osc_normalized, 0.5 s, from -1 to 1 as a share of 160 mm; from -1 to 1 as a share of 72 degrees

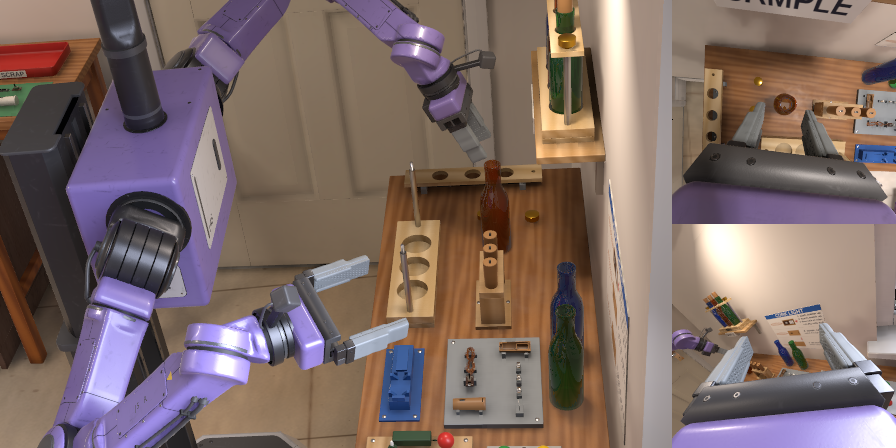R 423 -423 405, 87 48 -8, 45 -85 -26, 94. L 559 173 224, 43 -6 -90, -15 -99 -1, 52. Base. Camera 552 -1442 1288, -13 79 -60, 99 6 -13

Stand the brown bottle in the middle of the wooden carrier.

[0.000, 0.000, 0.000, 0.000, 0.000, 0.000, -1.00, 0.017, -0.015, -0.034, 0.001, 0.006, -0.001, -0.11, 0.000, 0.000, 0.000]
